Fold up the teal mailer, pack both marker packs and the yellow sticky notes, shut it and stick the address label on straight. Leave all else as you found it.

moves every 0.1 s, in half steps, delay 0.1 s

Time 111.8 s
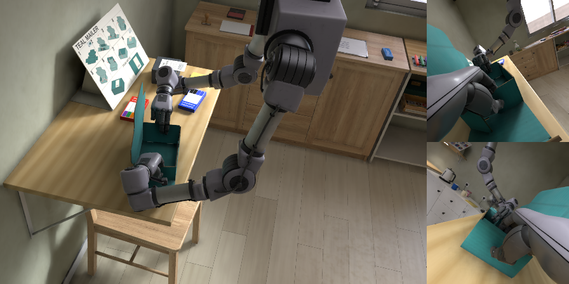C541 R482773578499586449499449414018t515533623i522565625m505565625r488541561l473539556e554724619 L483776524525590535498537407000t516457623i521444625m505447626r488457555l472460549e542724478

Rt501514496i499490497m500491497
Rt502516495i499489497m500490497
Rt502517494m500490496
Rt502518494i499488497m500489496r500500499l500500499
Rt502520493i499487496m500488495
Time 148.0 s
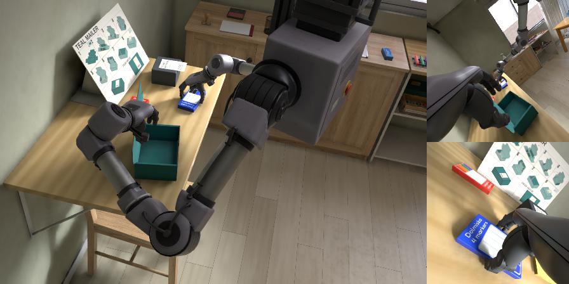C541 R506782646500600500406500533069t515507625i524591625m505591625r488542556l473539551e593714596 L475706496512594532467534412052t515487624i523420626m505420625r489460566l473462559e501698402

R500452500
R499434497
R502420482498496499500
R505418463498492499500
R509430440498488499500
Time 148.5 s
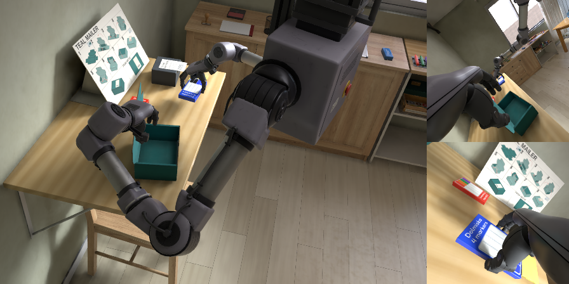C541 R507766643500600500405500531069t515507625i524591625m505591625r488543556l472540551e599712598 L475706496512594532467534412052t515487624i523420626m505420625r489460566l473462559e501698402

R510444421498484499500
R512460409497482497500
R513468405497482497500
R514476403498484499500
R515482401498484499500
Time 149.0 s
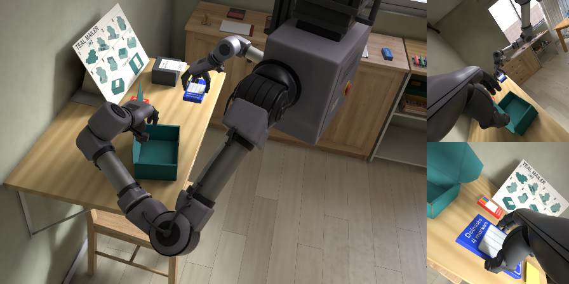C541 R510753621502600500402501517069t515507625i524591625m505591625r488543556l472540551e608714595 L475706496512594532467534412052t515487624i523420626m505420625r489460566l473462559e501698402

R514488399498484499500
R512492402497488501500
R514498399497490501500
R515504401500490500500
R513516405500492500500
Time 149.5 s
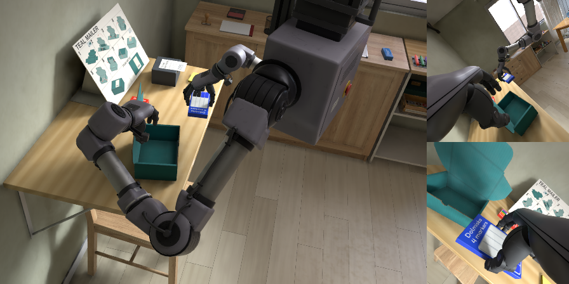C541 R514751593501600500400501506069t515507625i524591625m505591625r488543556l472540551e614720581 L475706496512594532467534412052t515487624i523420626m505420625r489460566l473462559e501698402

R513524413499494502500
R508518450
R502506484
hold
hold
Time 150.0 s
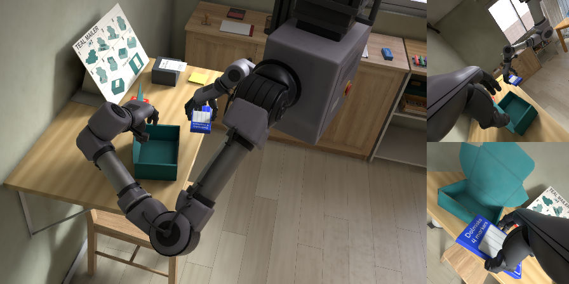C541 R516754579500600500400500502069t515507625i524591625m505591625r488543556l472540551e616725564 L475706496512594532467534412052t515487624i523420626m505420625r489460566l473462559e501698402

B501501501
B505508509
B511521523
B517535536
B521543544
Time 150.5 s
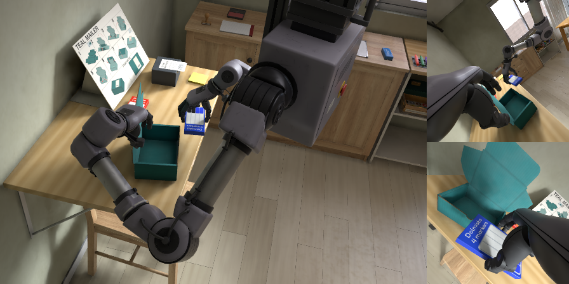C541 R507754573500600500400500498069t515507625i524591625m505591625r488543556l472540551e610725563 L470706488510594533471534411052t515487624i523420626m505420625r489460566l473462559e500698397

B521543543
B518535535
B511521522
hold
hold
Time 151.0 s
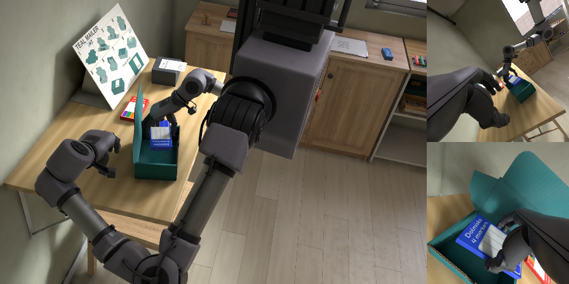C541 R480754551500600500401500485069t515507625i524591625m505591625r488543556l472540551e582725554 L454705462506594534482534408052t515487624i523420626m505420625r489460566l473462559e497698375

hold
hold
hold
hold
R494530500
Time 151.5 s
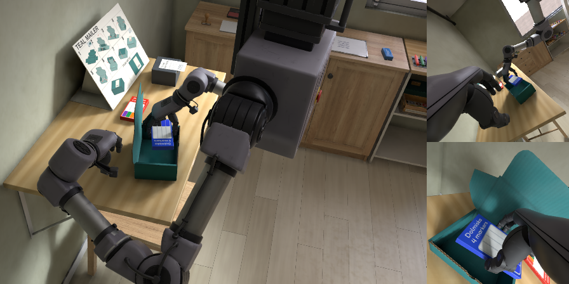C541 R482754552500600500401500485069t515507625i524591625m505591625r488543556l472540551e583725554 L455706464506594534482534408052t515487624i523420626m505420625r489460566l473462559e497698375

R487562500500498500500
R490578498
R494580500
R498572499
R501562498
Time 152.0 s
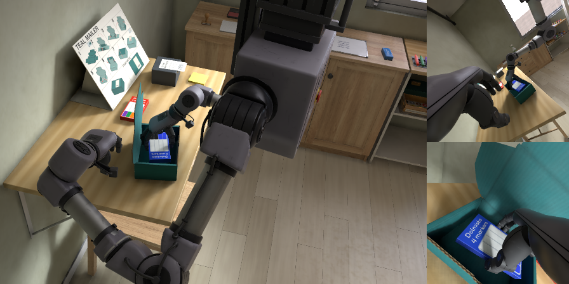C541 R480772552500600500401500484069t515507625i524591625m505591625r488543556l472540551e582726549 L455706464506594534482534408052t515487624i523420626m505420625r489460566l473462559e497698375

R500548500
R500536500t501511499i500495500m500495500
R500518500t500504500i500498500m500498500
Rt500499500i500501500m500501500
hold
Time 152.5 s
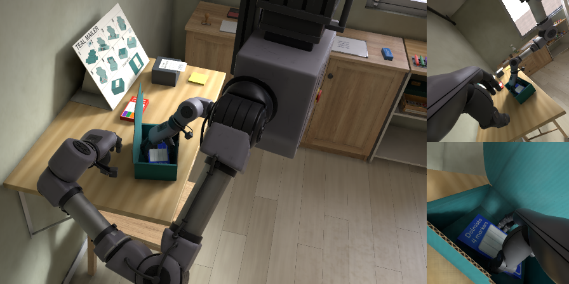C541 R479782552500600500401500485072t514505624i525592625m505592625r488543556l472540551e582726546 L455706464506594534482534408052t515487624i523420626m505420625r489460566l473462559e497698375

Ri500501500m500501500
Rt500499500i500501500m500501500
Rt500497500i500503500m500503500
Rt500492500i501506500m500506500r500499503l500499502
Rr500498506l500499504
Rt501495500i500502500m500502500r500497507l500499505
Ri500499500r500498506l500499505
Rr500499504l500499504
